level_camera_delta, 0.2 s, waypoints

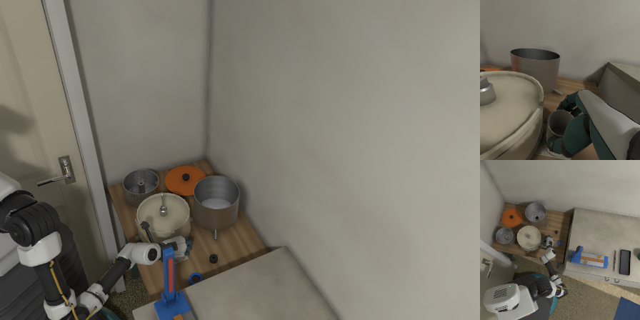R -145 1323 944, -1 85 52, 94 -17 30, 50, tips 15 13 124, 21 77 125, 4 78 125, -13 73 121, -28 73 109. Base. Camera 1390, 5 67 74, 100 -8 0

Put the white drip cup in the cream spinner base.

R500505500500500500485t500515498i500493499m500494499r500498500l500500500 B500500500
